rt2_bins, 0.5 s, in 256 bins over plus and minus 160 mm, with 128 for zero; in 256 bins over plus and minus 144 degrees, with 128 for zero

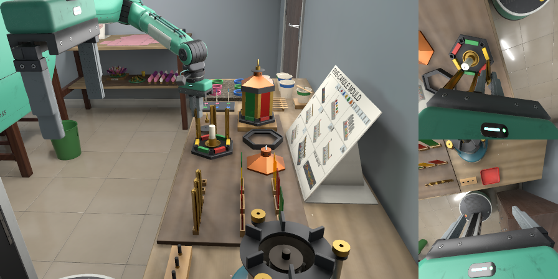R 404 -296 433, 0 0 -100, 0 -100 0, 110. L 460 402 132, 1 0 -100, -86 51 -1, 13. Base. Camera 594 -660 575, -8 89 -45, 100 7 -3

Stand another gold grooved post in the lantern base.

0 128 128 128 128 128 128 0 128 128 129 128 128 128 196 128 128 128
